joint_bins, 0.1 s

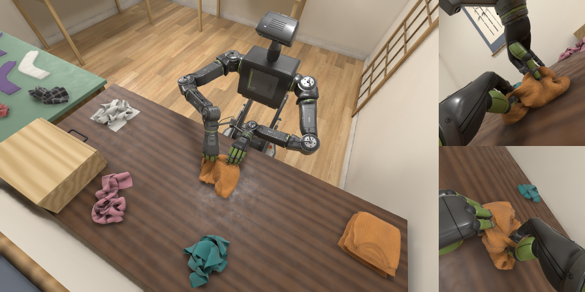R joints 84 25 -75 86 65 -70 31, 580 -32 62, 0 0 -100, 86 50 0, 2, tips 16 36 125, 22 53 126, 5 53 127, -13 47 122, -27 49 109. L joints 69 28 -95 115 -23 -89 95, 551 42 47, 79 -1 -61, -61 0 -79, 0, tips 20 -47 122, 23 -61 128, 5 -51 125, -12 -47 122, -28 -49 110. Torso joints 245. Base. Camera 1017 191 886, -51 -23 -83, -48 88 5

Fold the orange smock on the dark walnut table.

127 131 128 133 128 128 128 0 128 128 128 128 128 128 128 128 128 128 128 128 128 128 128 128 128 128 128 128 128 128 0 128 128 128 128 128 128 128 128 128 128 128 128 128 128 128 128 128 128 128
